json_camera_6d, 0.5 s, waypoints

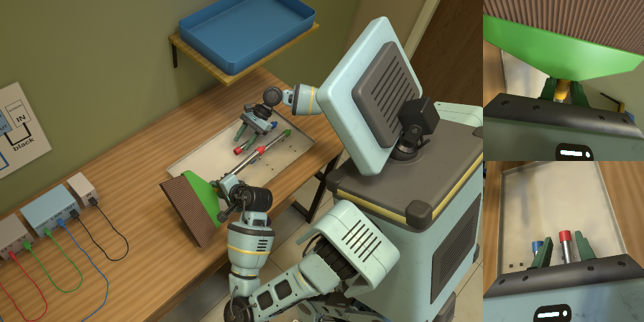R 2 -68 1567, -54 80 27, -71 -60 37, 44. L -84 86 1314, -59 -9 80, -40 -83 -39, 26. Base. Camera 1285, 6 -58 -81
{"right": {"position": [0.002, -0.068, 1.567], "rotation": [-0.455, -0.008, -0.890, -0.709, -0.602, 0.368], "gripper": 0.044}, "left": {"position": [-0.084, 0.086, 1.314], "rotation": [-0.699, 0.551, -0.456, -0.398, -0.830, -0.391], "gripper": 0.026}, "base": [0.000, 0.000, 0.000]}

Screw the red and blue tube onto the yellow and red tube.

{"right": {"position": [-0.011, -0.042, 1.590], "rotation": [-0.463, -0.015, -0.886, -0.698, -0.610, 0.375], "gripper": 0.041}, "left": {"position": [-0.083, 0.086, 1.314], "rotation": [-0.699, 0.549, -0.458, -0.396, -0.830, -0.392], "gripper": 0.000}, "base": [0.000, 0.000, 0.000]}
